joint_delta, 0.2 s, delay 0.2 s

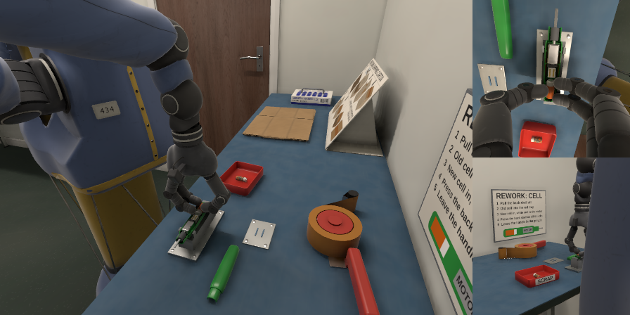R joints 119 26 -109 134 -68 14 -6, 522 -43 54, 1 1 -100, -92 -39 -1, 7, tips 0 -16 159, 15 13 160, -15 13 160. Torso joints 505. Camera 907 -317 444, -60 64 -48, 74 67 -5

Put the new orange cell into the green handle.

R499501500500501499500507t500496500i500503500m500503500
